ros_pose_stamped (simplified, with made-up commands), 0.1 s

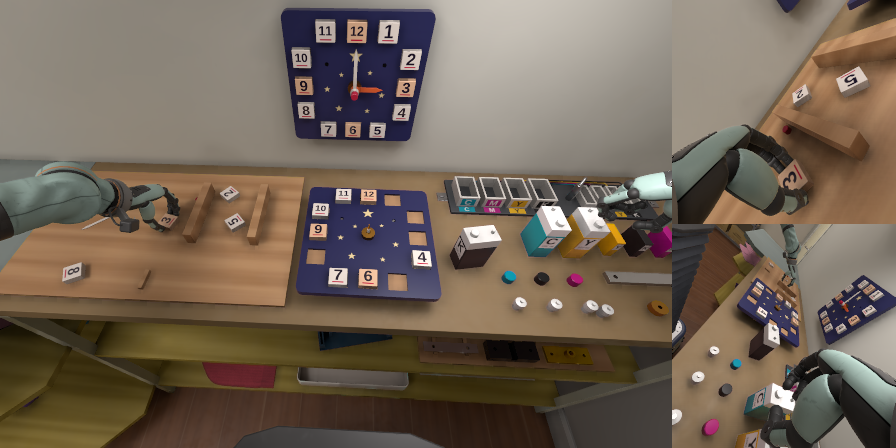R 467 -412 154, 0 0 -100, 41 91 0, 13, tips 14 22 91, 15 57 91, 5 37 62. L 545 379 25, 0 0 -100, -97 25 -1, 30, tips 12 -18 105, 18 -60 106, 3 -61 106. Base. Head 3 44. Camera 150 4 541, 61 4 -79, 5 -100 -1
right_pose: {position: {x: 0.4670, y: -0.4123, z: 0.1536}, orientation: {x: 0.207, y: 0.978, z: 0.000, w: 0.002}}
right_gripper: {position: 0.0125}
right_thumb: {thumb_x: 0.0144, thumb_y: 0.0217, thumb_z: 0.0908}
right_index: {index_x: 0.0148, index_y: 0.0568, index_z: 0.0914}
right_middle: {middle_x: 0.0052, middle_y: 0.0368, middle_z: 0.0623}
left_pose: {position: {x: 0.5448, y: 0.3794, z: 0.0248}, orientation: {x: -0.611, y: 0.791, z: -0.003, w: 0.001}}
left_gripper: {position: 0.0298}
left_thumb: {thumb_x: 0.0124, thumb_y: -0.0179, thumb_z: 0.1049}
left_index: {index_x: 0.0181, index_y: -0.0600, index_z: 0.1058}
left_middle: {middle_x: 0.0031, middle_y: -0.0605, middle_z: 0.1060}
base: {forward: 0.0000, left: 0.0000, turn_left: 0.000}
head: {pan: 0.049, tilt: 0.766}

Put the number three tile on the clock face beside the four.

right_pose: {position: {x: 0.4668, y: -0.4122, z: 0.1538}, orientation: {x: 0.207, y: 0.978, z: 0.001, w: 0.002}}
right_gripper: {position: 0.0127}
right_thumb: {thumb_x: 0.0146, thumb_y: 0.0212, thumb_z: 0.0906}
right_index: {index_x: 0.0148, index_y: 0.0566, index_z: 0.0919}
right_middle: {middle_x: 0.0052, middle_y: 0.0368, middle_z: 0.0624}
left_pose: {position: {x: 0.5448, y: 0.3795, z: 0.0248}, orientation: {x: -0.611, y: 0.791, z: -0.003, w: 0.001}}
left_gripper: {position: 0.0133}
left_thumb: {thumb_x: 0.0124, thumb_y: -0.0200, thumb_z: 0.1040}
left_index: {index_x: 0.0181, index_y: -0.0578, index_z: 0.1048}
left_middle: {middle_x: 0.0031, middle_y: -0.0582, middle_z: 0.1050}
base: {forward: 0.0000, left: 0.0001, turn_left: 0.000}
head: {pan: 0.050, tilt: 0.765}
